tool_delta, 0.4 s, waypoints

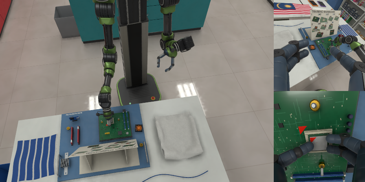R -249 1456 705, 1 100 -1, -14 1 99, 21, tips 0 -19 129, 12 20 131, -12 20 131. L 144 1048 892, -47 45 -75, -88 -23 41, 42, tips 0 30 145, 12 -29 147, -12 -29 147. Base. Camera 2247, -2 83 56, 100 3 0

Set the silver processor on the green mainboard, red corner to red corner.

R500500499500500500501t500499500i500501500m500501500 L500500500500500500501t500501500i500500500m500500500
